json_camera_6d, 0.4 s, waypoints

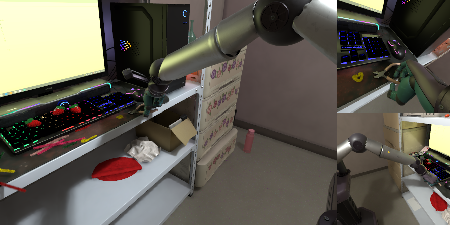R -87 5 816, -24 86 44, -5 -47 88, 9, tips 18 30 107, 18 64 108, 6 43 72, -10 40 62, -22 39 57. Camera 374, 2 -89 -45
{"arm": {"position": [-0.087, 0.005, 0.816], "rotation": [-0.969, -0.194, -0.152, -0.045, -0.466, 0.884], "gripper": 0.009, "thumb": [0.018, 0.030, 0.107], "index": [0.018, 0.064, 0.108], "middle": [0.006, 0.043, 0.072], "ring": [-0.010, 0.040, 0.062], "little": [-0.022, 0.039, 0.057]}}

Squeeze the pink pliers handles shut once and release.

{"arm": {"position": [-0.085, -0.010, 0.809], "rotation": [-0.978, -0.135, -0.159, -0.074, -0.489, 0.869], "gripper": 0.009, "thumb": [0.018, 0.030, 0.107], "index": [0.018, 0.064, 0.108], "middle": [0.006, 0.043, 0.073], "ring": [-0.010, 0.039, 0.065], "little": [-0.022, 0.039, 0.059]}}
